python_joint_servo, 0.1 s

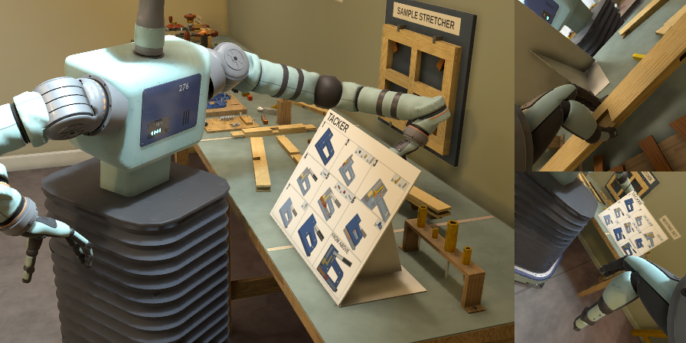R joints -41 61 51 126 144 -101 -34, 220 -420 141, 0 0 -100, 34 94 -1, 81, tips 13 -10 103, 18 89 104, 3 90 105. L joints 46 64 -28 63 154 -137 -65, 460 433 65, 0 0 -100, 52 86 0, 35, tips 13 -15 104, 17 -62 105, 3 -62 105. Torso joints 212. Base. Camera 1028 -987 693, -53 76 -37, 82 57 0
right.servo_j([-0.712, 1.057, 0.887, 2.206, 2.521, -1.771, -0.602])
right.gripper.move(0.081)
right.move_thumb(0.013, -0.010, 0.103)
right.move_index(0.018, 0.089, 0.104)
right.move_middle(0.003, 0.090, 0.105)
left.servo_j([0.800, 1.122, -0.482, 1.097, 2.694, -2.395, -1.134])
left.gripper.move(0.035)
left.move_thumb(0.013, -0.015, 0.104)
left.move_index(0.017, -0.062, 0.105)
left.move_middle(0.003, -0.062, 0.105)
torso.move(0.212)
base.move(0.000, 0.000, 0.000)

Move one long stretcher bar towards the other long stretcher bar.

right.servo_j([-0.713, 1.056, 0.888, 2.209, 2.521, -1.770, -0.601])
left.servo_j([0.800, 1.123, -0.482, 1.096, 2.696, -2.395, -1.135])
left.gripper.move(0.020)
left.move_thumb(0.014, -0.034, 0.100)
left.move_index(0.017, -0.050, 0.102)
left.move_middle(0.003, -0.056, 0.103)
base.move(-0.001, 0.000, 0.096)
